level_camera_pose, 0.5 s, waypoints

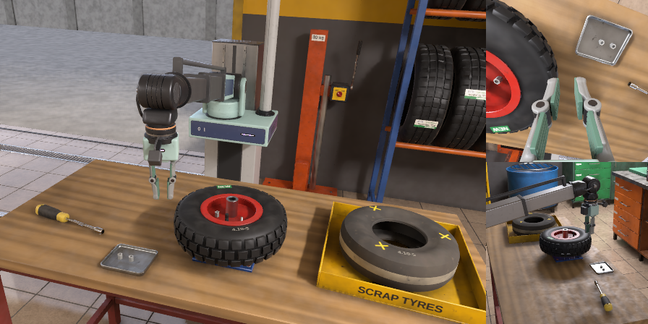R -160 402 758, 1 100 0, -99 1 -11, 18. Base. Camera 586, 2 39 92, 100 -5 0
R460600439501600500401501489018 B500500500

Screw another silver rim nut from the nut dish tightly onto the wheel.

R441625434500600500448500415018
